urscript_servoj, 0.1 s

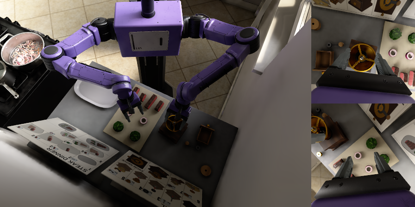R joints 108 42 82 112 -63 -88 -113, 502 -82 166, 30 17 -94, 50 -87 0, 64. L joints 124 42 57 111 78 60 19, 539 110 139, 38 -23 -90, -52 -85 0, 74. Torso joints 791. Base. Camera 836 21 1074, -40 0 -92, 3 100 -1
servoj([1.8834, 0.7379, 1.4326, 1.9600, -1.1081, -1.5309, -1.9775]) # right
rq_move(81) # right
servoj([2.1592, 0.7372, 1.0016, 1.9456, 1.3699, 1.0512, 0.3293]) # left
rq_move(54) # left
set_torso([0.791])
set_base([0.000, 0.000, 0.0000])

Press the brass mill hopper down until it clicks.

servoj([1.8799, 0.7326, 1.4324, 1.9489, -1.1070, -1.5304, -1.9837]) # right
servoj([2.1320, 0.7310, 0.9871, 1.9410, 1.3495, 1.0256, 0.3470]) # left
set_base([0.000, 0.000, -0.0001])
